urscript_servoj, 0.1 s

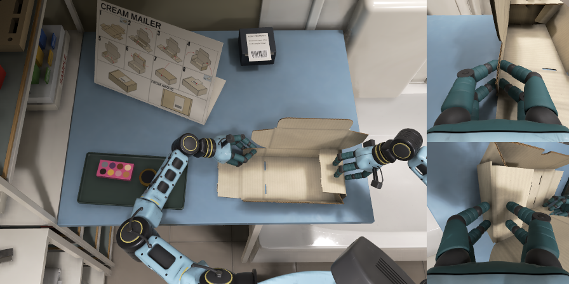R joints 59 51 -57 104 95 -80 -46, 467 -124 940, -2 51 -86, -3 86 51, 26, tips 18 -21 131, 19 22 131, -19 22 131, -19 -21 131. L joints 44 54 -54 84 128 -57 7, 533 153 901, 17 -88 -44, -99 -16 -5, 0, tips 18 9 129, 19 -4 130, -19 -5 129, -19 8 130. Torso joints 673. Base. Camera -14 242 2159, 41 2 -91, 5 -100 0
servoj([1.0267, 0.8857, -0.9947, 1.8178, 1.6587, -1.3997, -0.8003]) # right
rq_move(195) # right
set_thumb([0.018, -0.021, 0.131]) # right
set_index([0.019, 0.022, 0.131]) # right
set_middle([-0.019, 0.022, 0.131]) # right
set_ring([-0.019, -0.021, 0.131]) # right
servoj([0.7668, 0.9376, -0.9447, 1.4655, 2.2354, -0.9901, 0.1190]) # left
rq_move(255) # left
set_thumb([0.018, 0.009, 0.129]) # left
set_index([0.019, -0.004, 0.130]) # left
set_middle([-0.019, -0.005, 0.129]) # left
set_ring([-0.019, 0.008, 0.130]) # left
set_torso([0.673])
set_base([0.000, 0.000, 0.0000])

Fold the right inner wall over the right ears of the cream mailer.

servoj([1.0858, 0.8333, -1.0549, 1.8192, 1.5583, -1.4784, -0.7218]) # right
rq_move(196) # right
set_thumb([0.019, -0.021, 0.131]) # right
set_middle([-0.019, 0.021, 0.131]) # right
servoj([0.7654, 0.9331, -0.9438, 1.4590, 2.2374, -0.9910, 0.1130]) # left
set_thumb([0.018, -0.008, 0.120]) # left
set_index([0.019, 0.026, 0.108]) # left
set_middle([-0.019, 0.022, 0.110]) # left
set_ring([-0.019, -0.023, 0.108]) # left
set_base([0.000, 0.000, 0.0002])
